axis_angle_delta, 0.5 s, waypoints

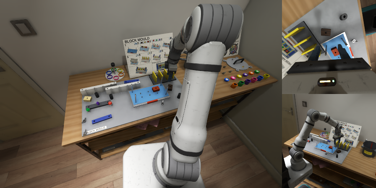R 570 -110 143, 0 1 -100, -98 19 1, 60. Base. Camera -1 142 678, 63 -6 -77, -10 -99 0

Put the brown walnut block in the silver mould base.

position: 0.6 -3.5 -7.0; rotation: -0.03 0.01 -1.00 9.6
base: 0.0 0.0 0.0
